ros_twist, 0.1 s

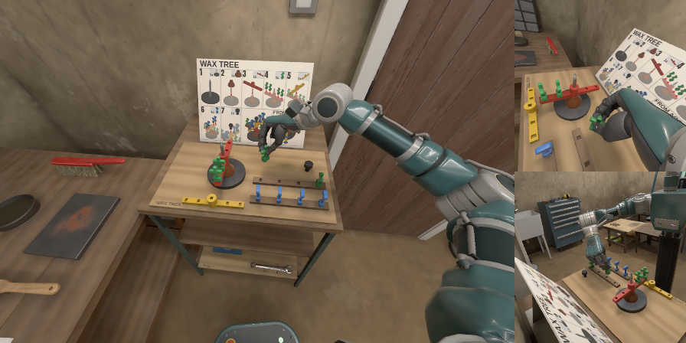R 554 -69 992, -16 34 -93, 84 54 6, 3, tips 15 38 124, 24 56 125, 6 55 125, -10 42 56, -22 42 51. Camera 132 -10 1375, 66 -5 -75, -8 -100 0

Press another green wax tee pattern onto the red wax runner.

twist: {linear: {x: 0.044, y: 0.095, z: 0.024}, angular: {x: 0.03, y: -0.01, z: -0.73}}
gripper: {position: 0.000}
thumb: {thumb_x: 0.000, thumb_y: 0.000, thumb_z: 0.000}
index: {index_x: 0.000, index_y: 0.000, index_z: 0.000}
middle: {middle_x: 0.000, middle_y: 0.000, middle_z: 0.000}
ring: {ring_x: 0.000, ring_y: 0.000, ring_z: 0.000}
little: {little_x: 0.000, little_y: 0.000, little_z: 0.000}
